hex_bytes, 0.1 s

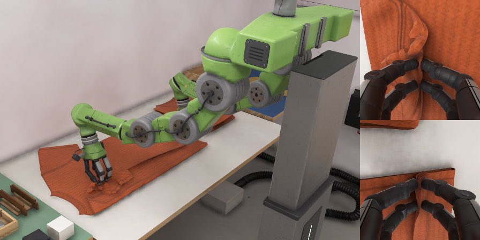R 108 949 1752, 26 94 -21, 74 -33 -59, 2, tips 19 -9 145, 18 9 145, -18 8 145, -18 -10 145. L -237 946 1376, 26 94 -20, -74 33 59, 0, tips 18 7 145, 18 -10 145, -18 -10 145, -18 7 145. Base. Camera 1776, 3 44 90, 100 -6 0

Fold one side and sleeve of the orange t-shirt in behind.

7FE7E77F8817800802A7D8007E17FF8008258018008307FD8007D47FB7FF8137F67E87FE805A868008267FF8007E18008007D97FD80082D7FD800800800
